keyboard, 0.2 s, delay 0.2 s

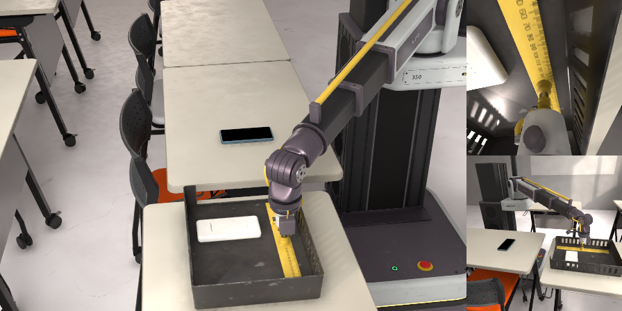R 93 902 1129, 0 100 0, 99 0 11, 0. Camera 1627, -1 51 86, 100 2 0

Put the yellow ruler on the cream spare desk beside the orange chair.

> r18
